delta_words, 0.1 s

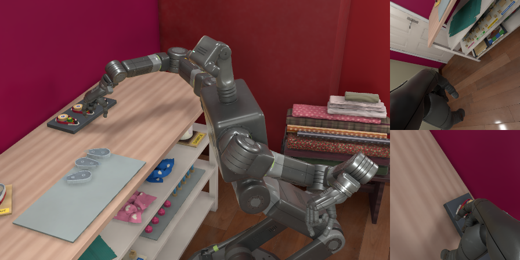R -432 1043 1900, 0 100 8, -100 0 -3, 41, tips 15 8 124, 15 86 125, 7 43 74, -10 40 66, -22 39 59. L 342 1019 1140, -4 91 -41, 100 0 -10, 12, tips 15 -27 124, 16 -65 126, 7 -44 74, -10 -40 66, -21 -39 59. Base. Camera 1941, -1 51 86, 100 1 0

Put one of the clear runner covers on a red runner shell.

R left 1 near 53 tipaway 1 cw 11 close 1t500501500i500500500m500500500r500500500l500500500 L right 0 tipaway 0t500500500i500500500m500500499r500500500l501500499 B500500500
